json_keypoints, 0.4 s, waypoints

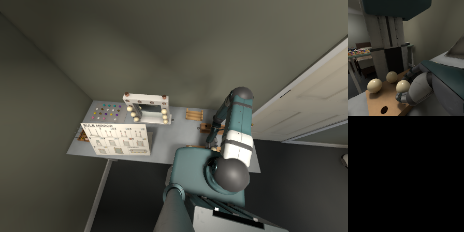R 254 -64 50, -64 -42 -65, -64 76 14, 32, tips 15 23 125, 21 70 126, 4 69 126. Base. Head 12 62. Camera 3 187 950, 46 10 -88, 22 -98 0
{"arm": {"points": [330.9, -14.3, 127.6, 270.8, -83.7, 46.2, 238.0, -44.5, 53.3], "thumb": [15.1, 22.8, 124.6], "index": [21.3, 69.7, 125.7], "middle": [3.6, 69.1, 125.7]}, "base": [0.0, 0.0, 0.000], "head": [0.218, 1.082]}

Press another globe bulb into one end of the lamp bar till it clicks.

{"arm": {"points": [329.8, -13.9, 128.3, 266.1, -77.9, 47.2, 242.6, -50.2, 52.1], "thumb": [15.8, 37.6, 121.1], "index": [20.6, 58.6, 122.7], "middle": [4.6, 64.1, 123.7]}, "base": [-0.1, 0.0, 0.000]}
